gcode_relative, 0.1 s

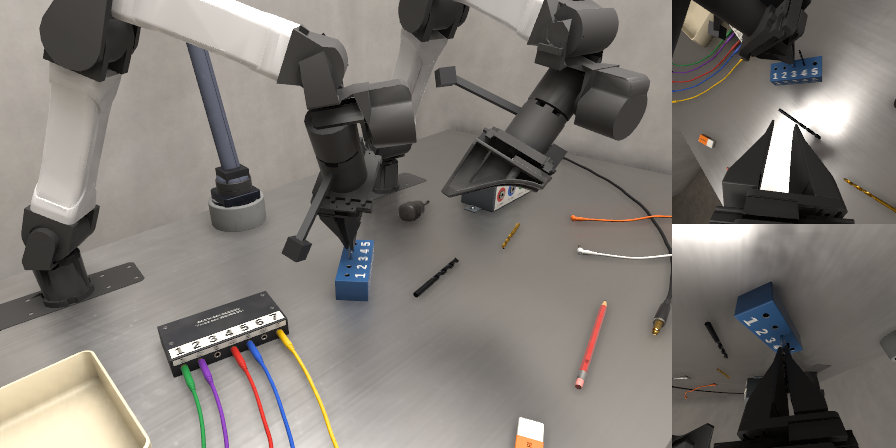R 291 34 61, -28 41 -87, -83 -56 0, 5. L 369 146 135, -16 -60 -78, -54 72 -43, 26. Camera 761 -320 380, -73 52 -44, 59 80 -4

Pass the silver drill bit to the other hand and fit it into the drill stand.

T1 G91 G1 X0.2 Y-0.1 Z-0.3 A0.0 B0.0 C0.0 S19.8
